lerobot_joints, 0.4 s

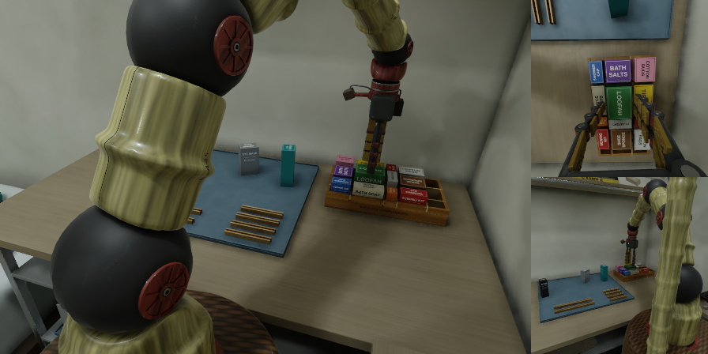R joints 32 29 23 68 0 59 69, 619 -368 121, 0 0 -100, 98 -19 0, 59. Torso joints 143. Base. Camera -209 -159 515, 87 7 -49, 9 -100 1
{"j1.pos": 32.1, "j2.pos": 28.9, "j3.pos": 22.9, "j4.pos": 68.5, "j5.pos": 0.0, "j6.pos": 59.3, "j7.pos": 68.8, "grip.pos": 45, "t1.pos": 142.9, "forward.pos": 0.0, "left.pos": 0.0, "turn_left.pos": 0.0}

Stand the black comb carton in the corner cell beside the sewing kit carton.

{"j1.pos": 25.2, "j2.pos": 22.5, "j3.pos": 23.5, "j4.pos": 73.5, "j5.pos": 0.0, "j6.pos": 60.1, "j7.pos": 74.2, "grip.pos": 32, "t1.pos": 142.9, "forward.pos": 0.1, "left.pos": 0.0, "turn_left.pos": 0.0}
